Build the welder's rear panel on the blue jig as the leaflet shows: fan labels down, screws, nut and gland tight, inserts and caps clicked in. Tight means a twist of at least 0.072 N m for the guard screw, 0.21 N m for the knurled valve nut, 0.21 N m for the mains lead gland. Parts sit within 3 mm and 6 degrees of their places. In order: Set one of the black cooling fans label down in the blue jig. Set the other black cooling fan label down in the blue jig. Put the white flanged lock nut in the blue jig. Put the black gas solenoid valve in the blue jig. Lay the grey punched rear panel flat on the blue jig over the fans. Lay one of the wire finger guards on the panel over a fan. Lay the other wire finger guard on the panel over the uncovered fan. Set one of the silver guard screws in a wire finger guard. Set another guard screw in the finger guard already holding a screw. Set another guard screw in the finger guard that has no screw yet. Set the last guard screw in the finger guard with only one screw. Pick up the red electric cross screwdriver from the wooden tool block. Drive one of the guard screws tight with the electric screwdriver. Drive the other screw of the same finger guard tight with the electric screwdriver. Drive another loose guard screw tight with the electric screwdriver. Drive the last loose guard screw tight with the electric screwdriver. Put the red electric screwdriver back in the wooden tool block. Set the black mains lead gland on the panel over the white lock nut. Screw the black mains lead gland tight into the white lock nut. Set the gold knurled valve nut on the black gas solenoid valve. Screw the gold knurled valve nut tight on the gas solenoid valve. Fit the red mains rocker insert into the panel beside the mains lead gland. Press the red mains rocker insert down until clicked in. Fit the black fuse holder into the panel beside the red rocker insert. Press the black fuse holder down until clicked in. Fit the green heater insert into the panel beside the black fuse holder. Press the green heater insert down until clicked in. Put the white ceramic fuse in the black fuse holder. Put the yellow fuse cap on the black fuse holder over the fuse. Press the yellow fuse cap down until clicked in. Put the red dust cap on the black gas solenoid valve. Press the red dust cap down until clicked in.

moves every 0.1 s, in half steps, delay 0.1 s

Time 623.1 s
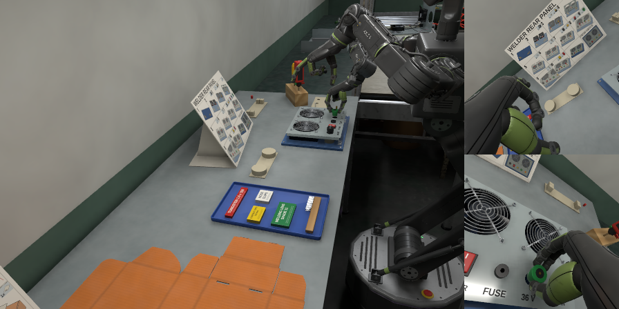C528 R600655626497600500420498560021t515528624i524564625m506565625r490543556l478542551e640599684 L564595541501600501594499465061t514494625i519469588m504368619r491467567l481466562e604574462

R505506502
hold
Rt501514496
hold
hold
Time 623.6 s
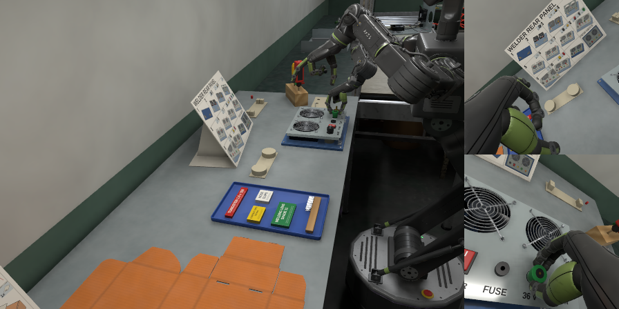C528 R601657626496600497420498560021t515528624i524564625m506565625r490543556l478542551e642600685 L564595541501600501594499465061t514494625i519469588m504368619r491467567l481466562e604574462

R502496501
R501494503
R501496503
R502500501
R504502502
